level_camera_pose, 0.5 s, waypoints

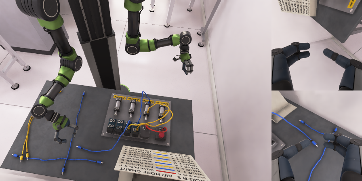R -365 934 208, 36 63 -69, -85 -8 -51, 31, tips 0 -24 129, 12 23 131, -12 23 131. L 373 828 623, 18 47 -86, 2 88 48, 31, tips 0 24 129, 12 -24 130, -12 -24 130. Base. Camera 1073, 2 86 51, 100 -2 0
R409733302536563431415492449031t500500500i500500500m500500500 L593707406518547414502588548031t500500500i500500500m500500500 B500500500

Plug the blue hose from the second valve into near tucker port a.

R417745296515593467426489433031
